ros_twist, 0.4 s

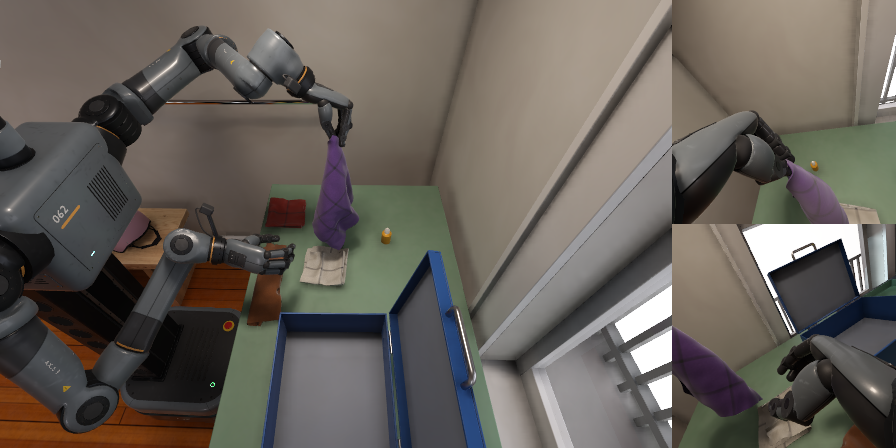R 498 29 186, 56 67 -48, 77 -64 1, 36, tips 17 20 123, 26 73 125, 6 73 124, -15 73 121. L 634 185 381, 12 -23 -97, -90 -44 -1, 0, tips 15 -39 124, 24 -50 125, 6 -46 124, -13 -48 121. Base. Camera 666 -450 825, -5 65 -76, 100 5 -2

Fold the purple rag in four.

right_twist: {linear: {x: 0.000, y: 0.000, z: 0.000}, angular: {x: 0.00, y: 0.00, z: 0.00}}
right_gripper: {position: 0.036}
right_thumb: {thumb_x: 0.000, thumb_y: 0.000, thumb_z: 0.000}
right_index: {index_x: 0.000, index_y: 0.000, index_z: 0.000}
right_middle: {middle_x: 0.000, middle_y: 0.000, middle_z: 0.000}
right_ring: {ring_x: 0.000, ring_y: 0.000, ring_z: 0.000}
left_twist: {linear: {x: 0.000, y: 0.000, z: 0.000}, angular: {x: 0.00, y: 0.00, z: 0.00}}
left_gripper: {position: 0.000}
left_thumb: {thumb_x: 0.000, thumb_y: 0.000, thumb_z: 0.000}
left_index: {index_x: 0.000, index_y: 0.000, index_z: 0.000}
left_middle: {middle_x: 0.000, middle_y: 0.000, middle_z: 0.000}
left_ring: {ring_x: 0.000, ring_y: 0.000, ring_z: 0.000}
cmd_vel: {linear: {x: 0.000, y: 0.000}, angular: {z: 0.000}}
